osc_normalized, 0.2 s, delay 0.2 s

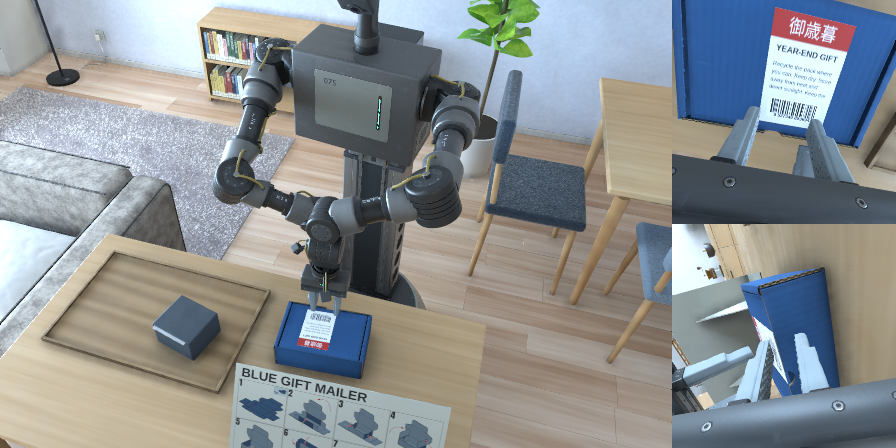R 489 59 74, 91 19 -38, -37 -7 -93, 23. L 534 115 111, 5 1 -100, 21 -98 0, 48. Base. Camera 1321 496 1227, -66 -30 -69, -42 91 1

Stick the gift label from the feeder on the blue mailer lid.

[0.103, -0.256, 0.146, 0.000, 0.010, 0.003, -0.27, -0.052, 0.310, 0.129, 0.009, 0.007, -0.002, -0.45, 0.000, 0.000, 0.000]
